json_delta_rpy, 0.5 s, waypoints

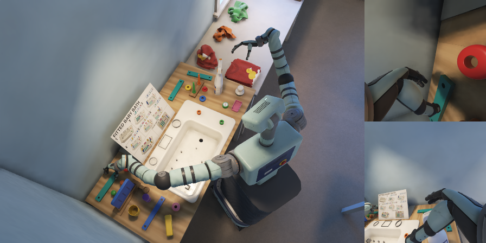R 551 -215 461, -30 83 -47, 94 35 0, 81, tips 12 -9 103, 18 88 104, 3 89 106. L 440 784 132, -29 54 -79, -89 -47 1, 52, tips 13 -7 104, 18 -72 105, 3 -72 105. Base. Camera -203 530 1597, 44 -18 -88, -51 -86 -8

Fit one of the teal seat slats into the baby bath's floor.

{"right": {"position": {"x": -0.3, "y": 0.0, "z": 0.2}, "rotation": {"roll": 0.1, "pitch": 0.0, "yaw": 0.0}, "thumb": {"thumb_x": 0.2, "thumb_y": -0.1, "thumb_z": 0.0}, "index": {"index_x": 0.1, "index_y": 0.5, "index_z": 0.2}, "middle": {"middle_x": 0.3, "middle_y": 0.0, "middle_z": 0.1}}, "left": {"position": {"x": 0.5, "y": -2.3, "z": -0.1}, "thumb": {"thumb_x": 0.1, "thumb_y": 0.3, "thumb_z": 0.0}, "index": {"index_x": 0.0, "index_y": 0.2, "index_z": 0.0}, "middle": {"middle_x": -0.3, "middle_y": -0.3, "middle_z": -0.1}}, "base": {"forward": 0.1, "left": 0.0, "turn_left": 0.0}}
